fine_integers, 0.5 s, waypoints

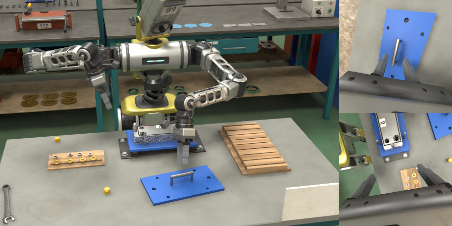R 318 -217 233, 0 31 -95, 100 0 0, 110. L 584 34 94, 40 -10 -91, -91 -17 -38, 40. Base. Camera 1961 -243 1002, -88 14 -45, 16 99 1
31754,-21739,23296,-20483,-20565,-3225,11000,58389,3363,9399,-21945,18896,-5646,3961,0,0,0

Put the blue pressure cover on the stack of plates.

31775,-21728,23306,-20483,-20567,-3222,11000,60797,2754,3965,-21950,18915,-5635,3961,-10,-1,-2
